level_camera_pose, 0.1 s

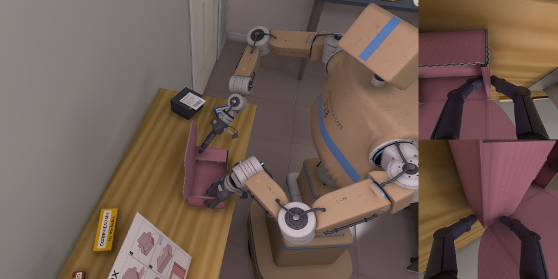R -23 994 786, -59 68 -43, -8 -59 -80, 43, tips 0 -30 146, 0 30 147. L -3 1009 557, -55 83 6, -11 0 -99, 2, tips 0 9 145, 0 -10 145. Base. Camera 1067, 0 77 64, 100 -1 0
R494748446441568457492441420043t500500500i500500500 L499752389445583506489500401002t500500500i500500500 B500500500

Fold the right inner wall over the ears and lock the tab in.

R494750446442576470491457410046i500502500 L500754389446584507488500401000t500472484i500544465
